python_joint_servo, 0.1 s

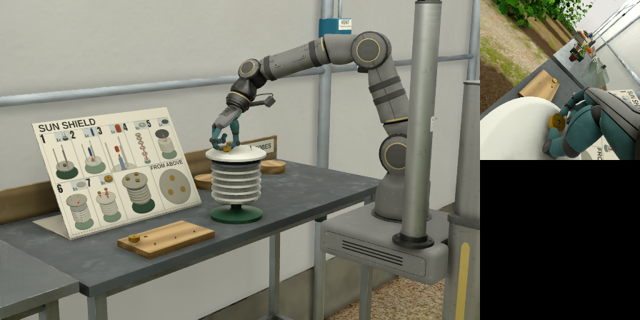R joints -12 14 11 95 35 58 -77, 430 254 1026, 0 -1 -100, 10 99 -1, 14, tips 15 21 91, 14 58 91, 5 36 63. Torso joints 516. Base. Camera -687 1350 1355, 68 -70 -22, -72 -70 0
arm.servo_j([-0.204, 0.245, 0.200, 1.658, 0.612, 1.005, -1.349])
arm.gripper.move(0.014)
arm.move_thumb(0.015, 0.021, 0.091)
arm.move_index(0.014, 0.058, 0.091)
arm.move_middle(0.005, 0.036, 0.063)
torso.move(0.516)
base.move(0.000, 0.000, 0.000)

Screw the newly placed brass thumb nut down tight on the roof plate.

arm.servo_j([-0.176, 0.447, 0.255, 1.392, 0.557, 1.334, -1.676])
arm.gripper.move(0.011)
arm.move_thumb(0.014, 0.020, 0.090)
arm.move_index(0.014, 0.053, 0.091)
arm.move_middle(0.005, 0.036, 0.062)
